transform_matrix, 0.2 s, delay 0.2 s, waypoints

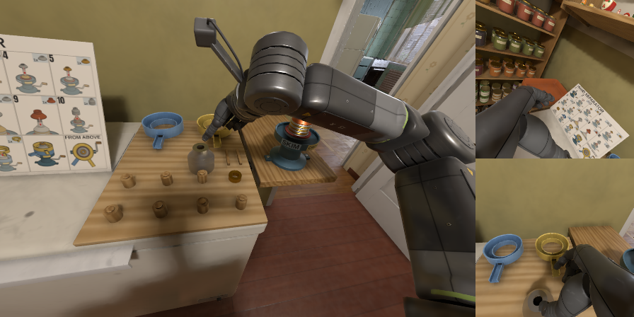R 569 -105 131, 31 46 -83, 84 -55 1, 39, tips 15 10 124, 15 84 125, 6 43 74, -10 40 66, -21 39 59. L 258 345 423, 82 -35 -46, -40 -92 -1, 96, tips 15 12 123, 21 -106 124, 4 -106 125, -13 -107 122, -28 -104 102. Base. Head -20 24. Camera 230 -31 329, 70 -31 -64, -33 -94 10
right matrix: 0.447 0.837 0.314 0.569 0.698 -0.547 0.463 -0.105 0.559 0.012 -0.829 0.131; gripper: 0.039; thumb: 0.015 0.010 0.124; index: 0.015 0.084 0.125; middle: 0.006 0.043 0.074; ring: -0.010 0.040 0.066; little: -0.021 0.039 0.059
left matrix: 0.420 -0.398 0.815 0.258 -0.192 -0.917 -0.349 0.345 0.887 -0.010 -0.462 0.423; gripper: 0.096; thumb: 0.015 0.012 0.123; index: 0.021 -0.106 0.124; middle: 0.004 -0.106 0.125; ring: -0.013 -0.107 0.122; little: -0.028 -0.104 0.102
base: 0.000 0.000 0.000
head: -0.349 0.419

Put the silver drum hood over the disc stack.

right matrix: 0.457 0.830 0.320 0.566 0.692 -0.558 0.458 -0.074 0.559 0.012 -0.829 0.109; thumb: 0.015 0.009 0.124; index: 0.015 0.085 0.125
left matrix: 0.419 -0.399 0.816 0.258 -0.193 -0.917 -0.349 0.345 0.887 -0.011 -0.461 0.423
head: -0.345 0.420
